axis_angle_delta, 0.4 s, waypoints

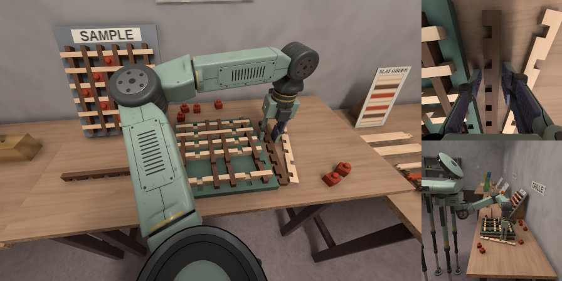R 599 -257 23, 0 0 -100, -12 -99 0, 34. Base. Head -7 47. Camera 235 -10 415, 68 -8 -73, -12 -99 0

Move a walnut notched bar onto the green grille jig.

position: 0.0 0.0 0.0; gripper: 1.3
base: 0.0 -0.1 0.0
head: -1.0 0.0
